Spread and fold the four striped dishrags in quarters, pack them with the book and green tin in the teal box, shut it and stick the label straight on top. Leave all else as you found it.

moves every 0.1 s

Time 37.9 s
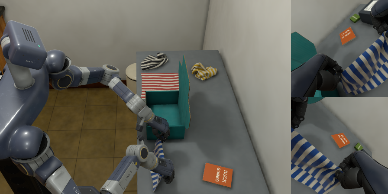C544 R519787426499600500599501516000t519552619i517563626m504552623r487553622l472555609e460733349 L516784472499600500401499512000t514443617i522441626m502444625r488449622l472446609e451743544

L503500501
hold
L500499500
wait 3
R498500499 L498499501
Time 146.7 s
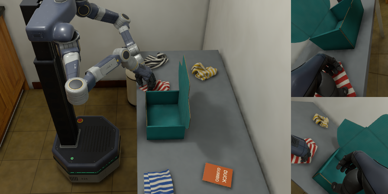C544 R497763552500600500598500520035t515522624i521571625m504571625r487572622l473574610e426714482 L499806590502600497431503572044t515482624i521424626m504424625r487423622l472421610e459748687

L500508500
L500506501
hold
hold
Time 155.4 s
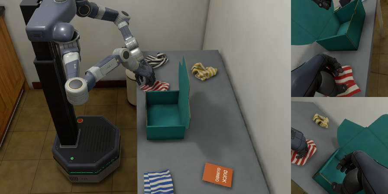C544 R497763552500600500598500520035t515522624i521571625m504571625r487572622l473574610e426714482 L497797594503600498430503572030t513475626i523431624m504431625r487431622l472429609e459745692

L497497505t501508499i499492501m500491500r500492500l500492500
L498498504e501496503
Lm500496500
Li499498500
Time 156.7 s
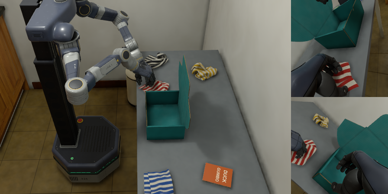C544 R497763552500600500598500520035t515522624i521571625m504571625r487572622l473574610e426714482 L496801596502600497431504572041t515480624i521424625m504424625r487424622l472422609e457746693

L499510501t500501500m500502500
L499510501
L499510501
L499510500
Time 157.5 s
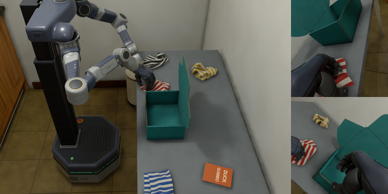C544 R497763552500600500598500520035t515522624i521571625m504571625r487572622l473574610e426714482 L496809596502600497431504572040t515480624i521426625m504426625r487425622l472423609e455750692

hold
hold
L498500500
L498501500
L499501501
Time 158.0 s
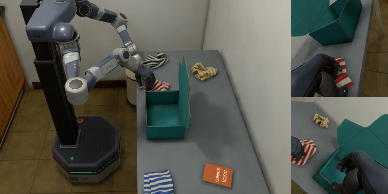C544 R497763552500600500598500520035t515522624i521571625m504571625r487572622l473574610e426714482 L496810596502600497431504572040t515480624i521426625m504426625r487425622l472423609e455750692

L499502501
Lt500499500i500501500r500505500l500505500
Lt501494499i500503500m500501500
Lt501489498i500506499m500503499
Lt501485497i500507498m500504499r500502500l501502500
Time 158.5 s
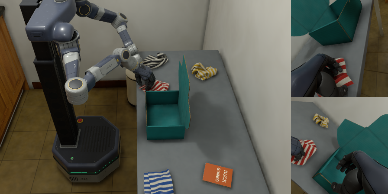C544 R497763552500600500598500520035t515522624i521571625m504571625r487572622l473574610e426714482 L496810596502600497431504572034t515476624i521429625m504427625r487430622l472428609e455750692

Lt501488498i500506499m500504500r500502500l501502500
L499501501t501493499i500504500m500503500r500503500l500503500
L499501501t500496499i500503500m500503500r500503500l500503500
L499502501t500496500i500504500m500504500r500504500l500504500
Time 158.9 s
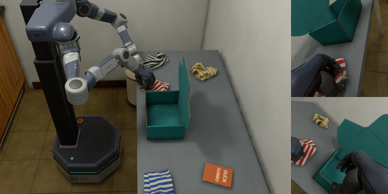C544 R497763552500600500598500520035t515522624i521571625m504571625r487572622l473574610e426714482 L496810596502600497431504572016t516464621i521435624m504431624r487433622l472431609e455750692

hold
Lt500497500i500503500m500503500r500503500l500503500
Lt500497499i500504499m500504500r500503500l500503500
Lt500496499i500504499r500503500l500503500
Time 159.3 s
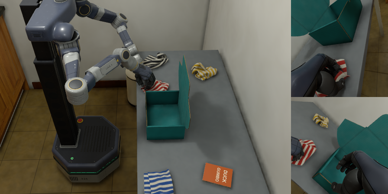C544 R497763552500600500598500520035t515522624i521571625m504571625r487572622l473574610e426714482 L497810596503600496431504572009t516460621i521438624m504435624r487437622l472435609e455750692

L498503501m500503500r500503500l500503500
Li500502500
L498502501t500498500i500502500m500502501r500502500l500502500
Li500502500
Lt500498500i500503500r500502500l500502500
Lt500497499m500502500r500502500
Li500503499m500502500r500503500l500502500
Lt500497499i500504499m500502500l500502500
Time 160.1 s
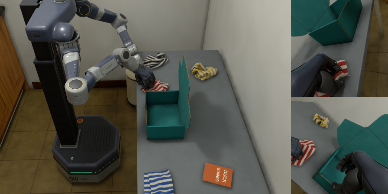C544 R497763552500600500598500520035t515522624i521571625m504571625r487572622l473574610e426714482 L496810596503600496431504572001t516457621i521442624m504441624r487443622l472441609e455750692

hold
hold
L499499501t500496499m500502500
L499499501501501500500
L499497501r500501500l500501500
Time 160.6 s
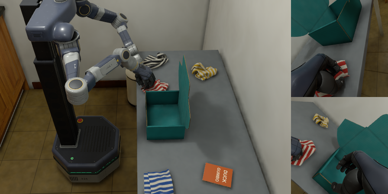C544 R498763552500600500598500520035t515522624i521571625m504571625r487572622l473574610e426714482 L496810596503600497432504573000t516457621i521442624m504441624r487443622l472442609e455750692

L499494501t500495499i499505499
L500491500500501500500r500501500
L501490500500502500500m500503499r500501500l500501500
L501489500501503501500t501494498i500506498r500502500l500502500
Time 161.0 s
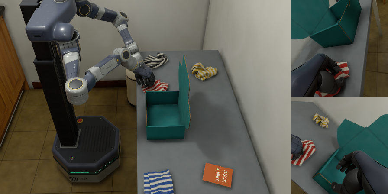C544 R497763552500600500598500520035t515522624i521571625m504571625r487572622l473574610e426714482 L497806596502600498433503574000t516457622i520442625m504442624r487445622l472443609e457748693

L502488500501504500500
L502488500500504500500
L502489499500504500500
L503489499500506500500
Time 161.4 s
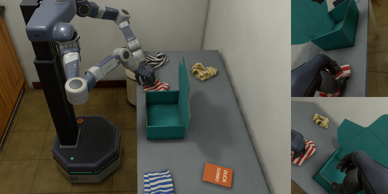C544 R497763552500600500598500520035t515522624i521571625m504571625r487572622l473574610e426714482 L498801596502600498438502579000t516457622i521442625m504442624r487446622l472445609e460743693

L505489500500507500500m501503499e510483501
L507490500500508500500e510482501
L508490499499509500500e509484499
L509490499499510500500
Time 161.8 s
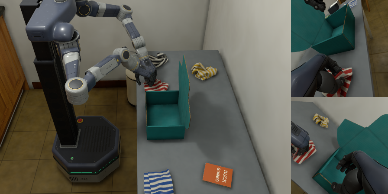C544 R498763552500600500598500520035t515522624i521571625m504571625r487572622l473574610e426714482 L502797595501600498449503586000t516457622i521442625m504442624r487446622l472445609e464736693

L509491500500510500500
L509492500500510500500
L509493500500509500500
L509494500500508500500
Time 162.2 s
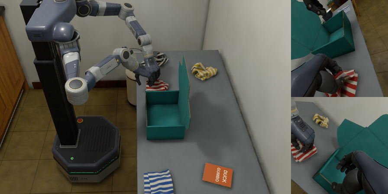C544 R497763552500600500598500520035t515522624i521571625m504571625r487572622l473574610e426714482 L506794595501600498462502593000t516457622i521442625m505442624r487446622l472445609e467732692

L509495500500508500500
L509496501500508500500
L510496502499507500500e504498494
L510496501500506500500
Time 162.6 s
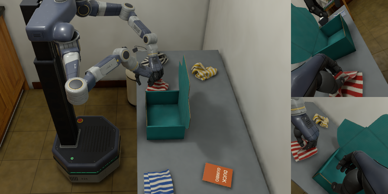C544 R497763552500600500598500520035t515522624i521571625m504571625r487572622l473574610e426714482 L511792595500600497473503596000t516457622i521443625m505442624r487446622l472445609e468731689

L510496501500506499500
L510497501500507500500
L510497501500506500500
L510498501500505500500
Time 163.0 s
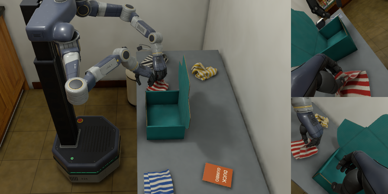C544 R498763552500600500598500520035t515522624i521571625m504571625r487572622l473574610e426714482 L516791595500600497482503598000t516457622i521443625m505442624r487446622l472445609e470731686

L509498501500505500500
L507498501500504500500
L506499501500503500500
L504499501500502499500
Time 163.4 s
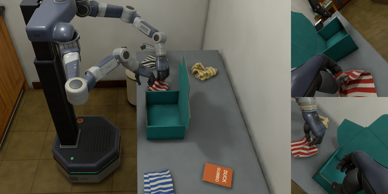C544 R498763552500600500598500520035t515522624i521571625m504571625r487572622l473574610e426714482 L520791595500600498488502599000t516457622i521443625m505442624r487446622l472445609e471731682

L503499501
L501499501500501500500
hold
hold
L499500501
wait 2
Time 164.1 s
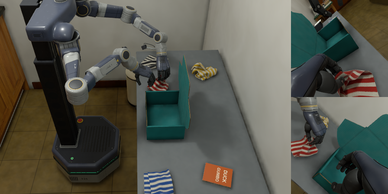C544 R497763552500600500598500520035t515522624i521571625m504571625r487572622l473574610e426714482 L520791595500600498490502599000t516457622i521443625m505442624r487446622l472445609e471732681

L499499502499501500500
L499499504499502500500
L499500507500503500500
L499500509500504499500
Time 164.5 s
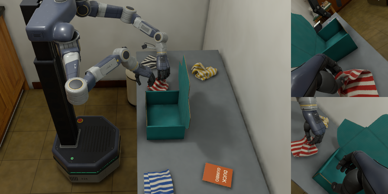C544 R497763552500600500598500520035t515522624i521571625m504571625r487572622l473574610e426714482 L520791596500600497493503600000t516457622i521443625m505442624r487446622l472445609e471732682

L499500511499505499500
L499500512499506500500
L499501512500506500500e500499501
L499501512500506500500e500499501
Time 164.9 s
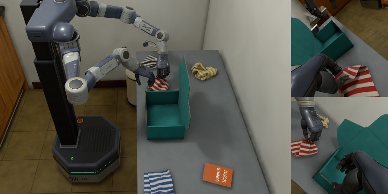C544 R497763552500600500598500520035t515522624i521571625m504571625r487572622l473574610e426714482 L520791601500600496501504600000t516457622i521443625m505442624r487446622l472445609e470733683

L499502511500506500500
L497503510500506500500
L496503509500505500500
L495504509501504500500
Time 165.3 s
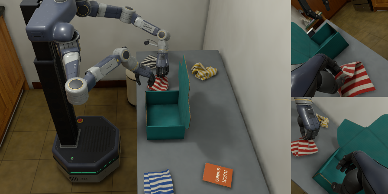C544 R498763552500600500598500520035t515522624i521571625m504571625r487572622l473574610e426714482 L520793605500600496510504599000t516457622i521443625m505442624r487446622l472445609e469734684

L493506509501504500500
L491508508501505500500
L490508508501504500500
L491508507502503500500
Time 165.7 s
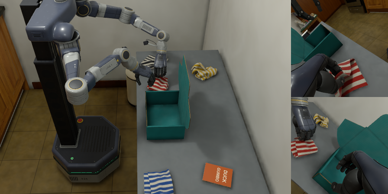C544 R497763552500600500598500520035t515522624i521571625m504571625r487572622l473574610e426714482 L517796609500600498516502599000t516457622i521443625m505442624r487446622l472445609e468736686

L492509506502503500500
L491509505501503499500e498501503
L492508505501503499500
L493508505501502500500
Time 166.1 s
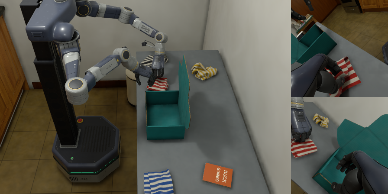C544 R497763552500600500598500520035t515522624i521571625m504571625r487572622l473574610e426714482 L513800611501600500521500598000t517457622i521443625m505442624r487446622l472445609e466736688

L493509504501502500500
L493508504
L494507503502501500500
L494506502
